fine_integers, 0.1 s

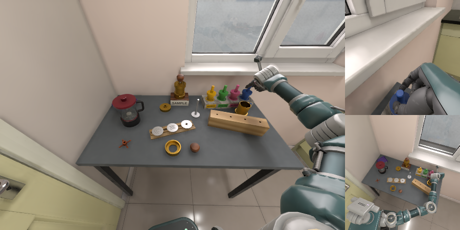R 652 -644 138, 62 0 -78, 2 -100 2, 11, tips 15 28 124, 15 66 125, 7 43 70, -10 41 63, -22 40 56. Base. Head -13 44. Camera 133 -24 516, 70 -16 -70, -22 -97 0
65165,-64421,13779,29546,444,10337,1144,1541,2805,12419,1535,6577,12518,672,4320,6969,-1003,4077,6257,-2196,3975,5591,0,0,0,-2260,7687

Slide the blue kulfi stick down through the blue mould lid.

65146,-64420,13837,29541,443,10345,1151,1558,2755,12420,1566,6564,12509,574,4364,7219,-977,4011,6538,-2105,4007,5871,13,-3,2,-2257,7687
